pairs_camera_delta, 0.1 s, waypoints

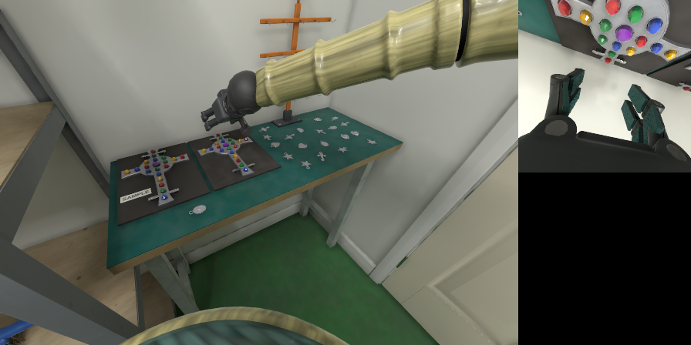R -130 -173 633, -45 0 89, -84 36 -42, 75. Camera 368, 0 -77 -64

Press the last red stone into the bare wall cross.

position x=+46 y=+15 z=-107 rotation rx=-16.1 ry=+11.6 rz=-2.5 grip=+5
